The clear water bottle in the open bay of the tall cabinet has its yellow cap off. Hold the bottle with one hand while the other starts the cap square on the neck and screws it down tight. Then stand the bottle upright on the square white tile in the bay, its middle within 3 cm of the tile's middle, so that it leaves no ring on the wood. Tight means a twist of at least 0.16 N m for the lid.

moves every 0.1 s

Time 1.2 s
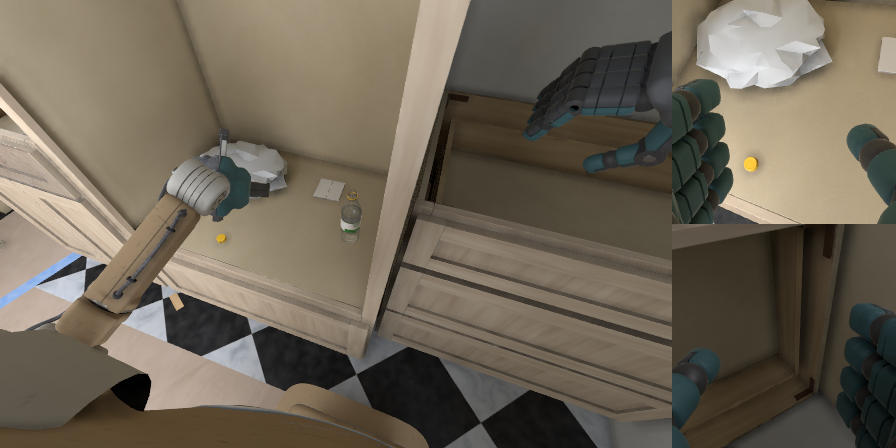C551 R594563344463581545421447531103t500433681i543562684m514562684r486562684l457562684e625572262 L439628383488569572598518499099t500566681i543441684m514441684r486441684l457441684e402610269

R466467454500494510500t500503500i500498500m500498500r500498500l500498500 L536511509494506498500t500489500i500511500m500511500r500511500l500511500
R467476450497493509500t500511500i500493500m500493500r500493500l500493500 L536509507494507498500t500489500i500511500m500511500r500511500l500511500
R467487447494493508500t500501500i500499500m500499500r500499500l500499500 L536508507495508497500t500489500i500512500m500512500r500512500l500512500
R471504447489493510500t500511500i500496500m500496500r500496500l500496500 L537507505496508497500t500489500i500512500m500512500r500512500l500512500
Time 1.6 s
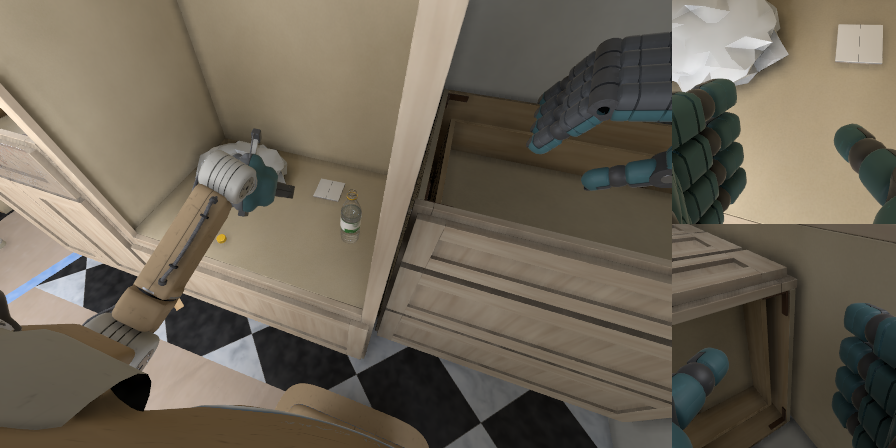C551 R579555323451579537425440527093t500439681i543558684m514558684r486558684l457558684e633567252 L455633387498575566598514487075t500555681i543454684m514454684r486454684l457454684e416615276

R476522449484494513500t500499500i500502500m500502500r500502500l500502500 L538505505496508497500t500489500i500511500m500511500r500511500l500511500
R483538454481496516500 L538503504496508497500t500489500i500506500m500506500r500506500l500506500
R488548461479498518500i500502500m500502500r500502500l500502500 L539502503496508497500t500488500i500504500m500504500r500504500l500504500
R490551462478499519500 L539501501496509497500t500496499i500503499m500503499r500503499l500503499
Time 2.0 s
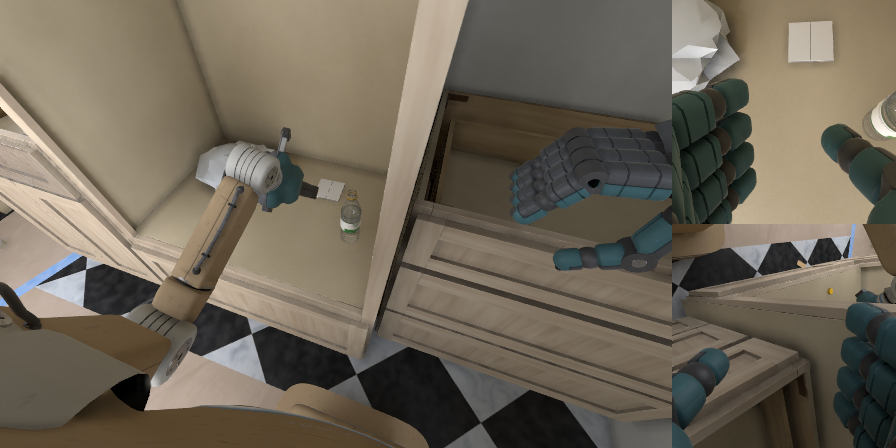C551 R572573304431572513439433542094t500439681i543559684m514559684r486559684l457559684e635577237 L473636389509579561596509475056t500544681i543462684m514462684r486462684l457462684e429617281

R490550460477500520500 L539500500497509497500t500488497i500507498m500507498r500507498l500507498
R489547455477502521500 L538499499497509498500t500496500i500501500m500501500r500501500l500501500
R487544452477503521500 L538498498497509498500t500492499i500503500m500503500r500503500l500503500
R486539450477504522500 L535496498498508497500t500500501i500498501m500498501r500498501l500498501
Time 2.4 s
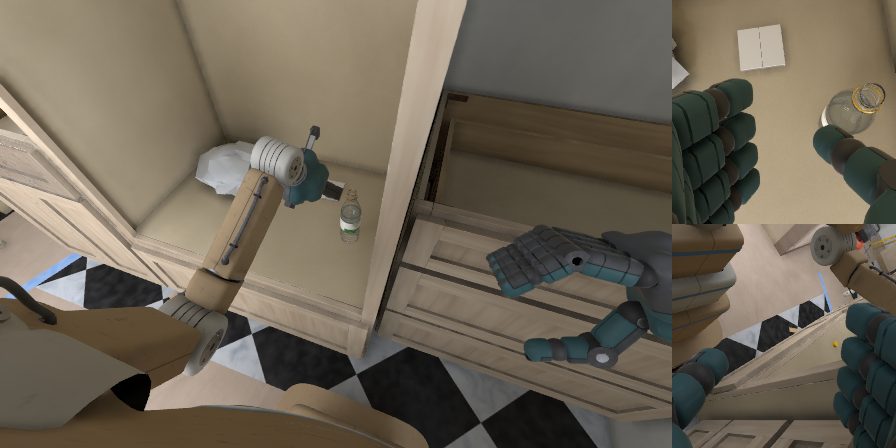C551 R566593284412547495462436567095t500438681i543559684m514559684r486559684l457559684e627594214 L490636389519581555592505461046t500538680i543466683m514466683r486466683l457466683e441617285

R485534448476506523500 L531497498498507498500i500498500m500498500r500498500l500498500
R485528447476508524500 L527497497498507498500
R485523447476509523500 L523496497499506498500
R486518448477510523500 L521496497499506498500
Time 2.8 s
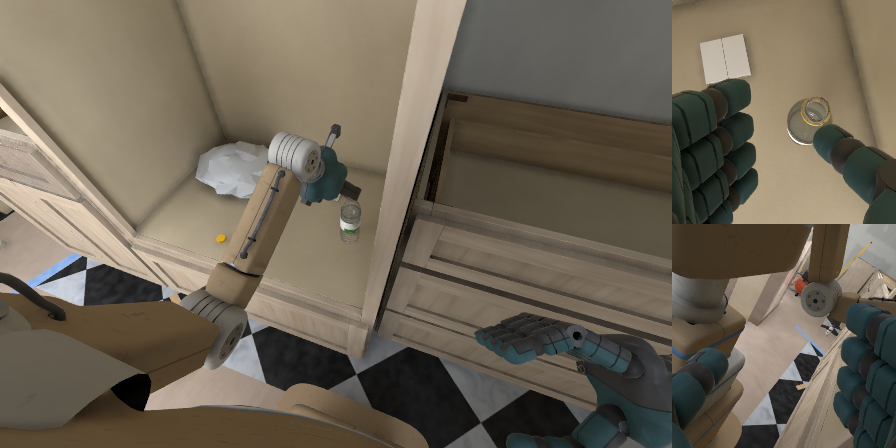C551 R560605261401510497493457590095t500438681i543559684m514559684r486559684l457559684e614602185 L502635388526582551588502452049t500539680i543464683m514464683r486464683l457464683e449616287

R487514449478511523500 L522496496499506498500
R489514455479512521500 L516497497499504499500
R491516462480514519500 L507497499
R494527482484515512500
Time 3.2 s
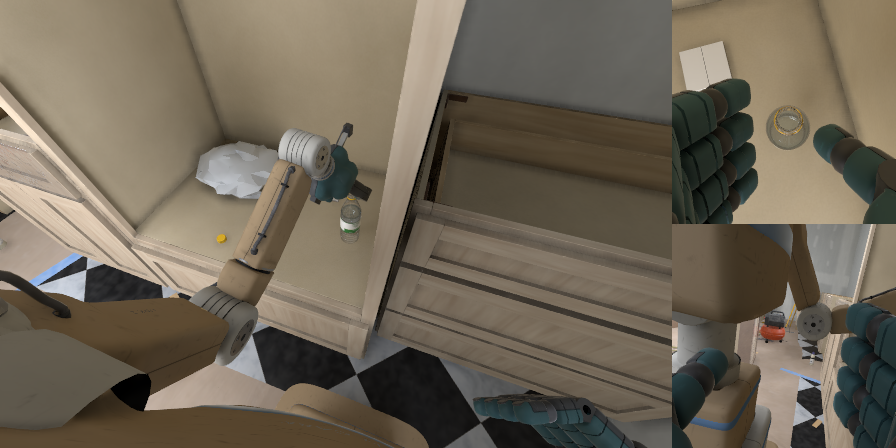C551 R556612244404481520523489597095t500438681i543559684m514559684r486559684l457559684e597599158 L508634388529582549586500448049t500539681i543464683m514464683r486464683l457464683e454616289

R497541506490514503500
R498550525495511497500
R498552533497509493500 L499499500
R495551535497507492500
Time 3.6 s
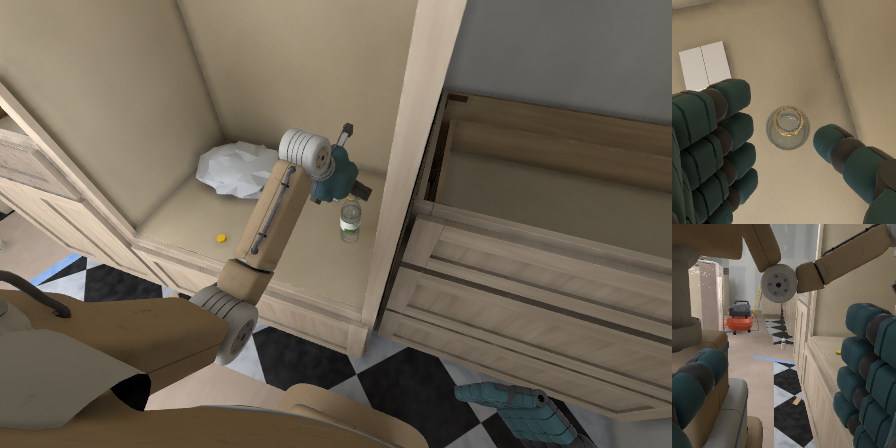C551 R555634255408486538539496592095t500438681i543559684m514559684r486559684l457559684e584607161 L508634388529582549586500448049t500539681i543464683m514464683r486464683l457464683e454615289

R492551535497506492500
R488550535497506492500
R483549534496505492500
R477547533495503492500
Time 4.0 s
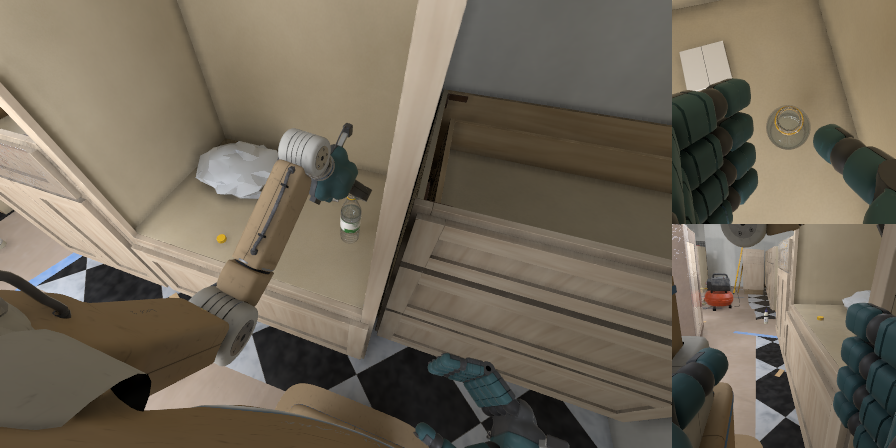C551 R549657271411496545545496589095t500438681i543559684m514559684r486559684l457559684e576617176 L508634388529582549586500448049t500539681i543464683m514464683r486464683l457464683e454616289

R472545533495501493500
R467542532496500494500
R461539530496499494500
R455535526496497494500
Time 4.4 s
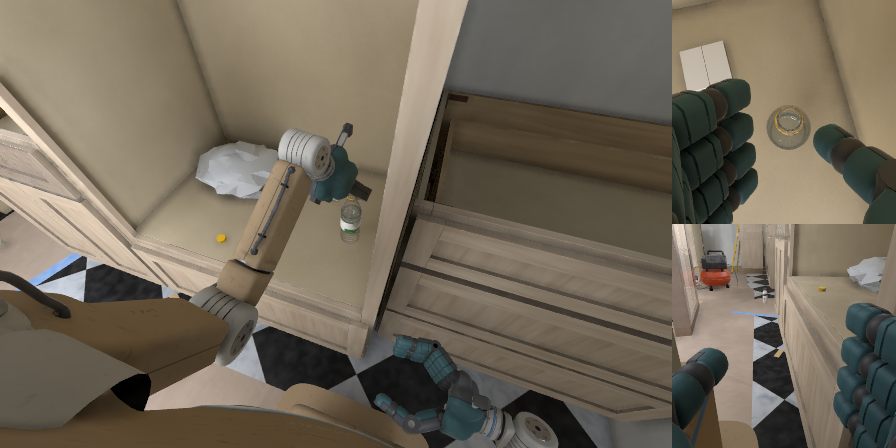C551 R533676284410505544544498590095t500438681i543559684m514559684r486559684l457559684e566623193 L508634387529582549586500448049t500539681i543464683m514464683r486464683l457464683e454616288

R451531524496495494500
R449525520496494495500
R450519516497493495500
R456514511498493496500
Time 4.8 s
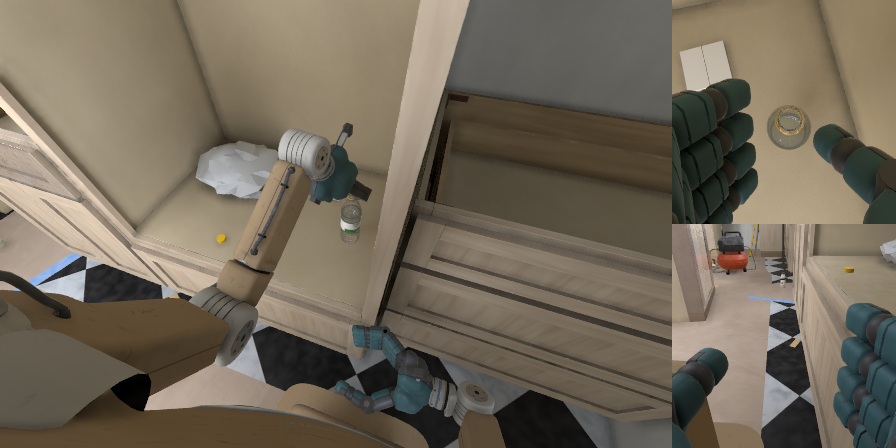C551 R511687292407511534534500594095t500438681i543559684m514559684r486559684l457559684e556624209 L508634387530582549586500448049t500539681i543464683m514464683r486464683l457464683e455616288

R464509508499494497500
R477504504499496498500
R491500501
R500499499500500499500
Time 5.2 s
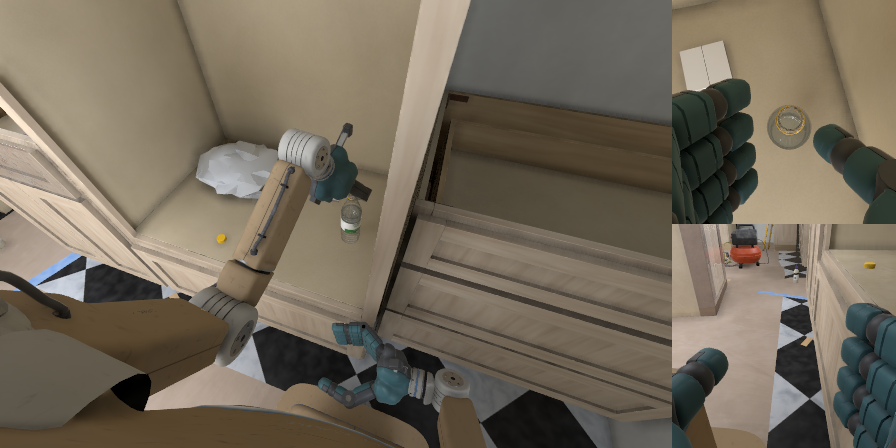C551 R502689294405514529530500596095t500438681i543559684m514559684r486559684l457559684e552624215 L508634387530582549586500448049t500539681i543464683m514464683r486464683l457464683e455616288

hold
hold
hold
hold
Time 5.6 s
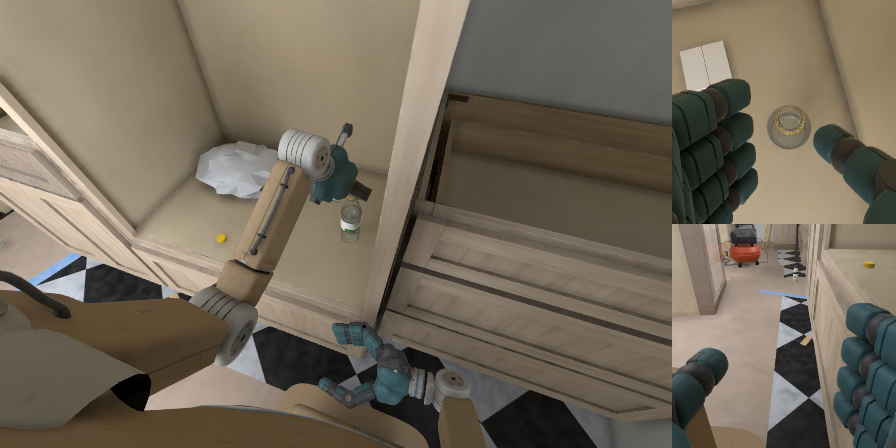C551 R503689294405514529530500595095t500438681i543559684m514559684r486559684l457559684e552624215 L508634387530582549586500448049t500539681i543464683m514464683r486464683l457464683e455616288

R501497498 L501497498
hold
hold
L500498499
